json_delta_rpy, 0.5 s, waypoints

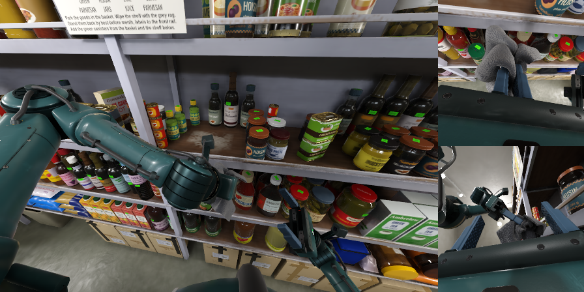R 364 -115 1083, 12 65 75, 98 -18 -1, 100. L 400 57 1116, 69 -15 -71, -21 -98 1, 10. Base. Head 10 35. Camera 116 15 1440, 81 14 -57, 17 -98 0

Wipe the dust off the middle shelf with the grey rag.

{"left": {"position": {"x": 60.7, "y": 18.3, "z": 81.4}, "rotation": {"roll": 0.3, "pitch": 2.2, "yaw": 5.7}, "grip": 0.06}}
